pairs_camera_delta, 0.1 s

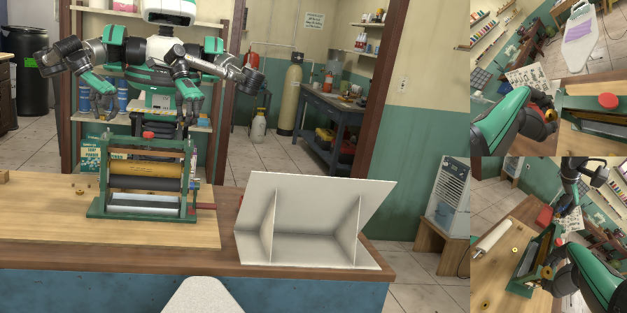R -407 -127 1244, -13 94 30, 99 13 3, 19, tips 13 29 124, 24 64 125, 6 64 125, -10 43 56, -22 42 51. L -162 -113 1290, -12 94 30, -68 -30 67, 19, tips 16 -30 124, 24 -64 125, 6 -63 124, -11 -43 56, -22 -41 51. Base. Camera 630, 12 -94 -31

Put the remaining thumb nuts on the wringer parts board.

R: position x=-21 y=-6 z=+9 rotation rx=-1.5 ry=+9.6 rz=+2.7 grip=-15 thumb thumb_x=+2 thumb_y=+12 thumb_z=-3 index index_x=-1 index_y=-7 index_z=-2 middle middle_x=+0 middle_y=-6 middle_z=-2 ring ring_x=+0 ring_y=+0 ring_z=+0 little little_x=+1 little_y=-1 little_z=+1 | L: position x=-26 y=-11 z=+22 rotation rx=-1.1 ry=+8.5 rz=+2.7 grip=-15 thumb thumb_x=+2 thumb_y=-16 thumb_z=-5 index index_x=-2 index_y=+9 index_z=-3 middle middle_x=+0 middle_y=+7 middle_z=-3 ring ring_x=+0 ring_y=+0 ring_z=+0 little little_x=+0 little_y=+0 little_z=+0 | base forward=+0 left=+0 turn_left=+0.0
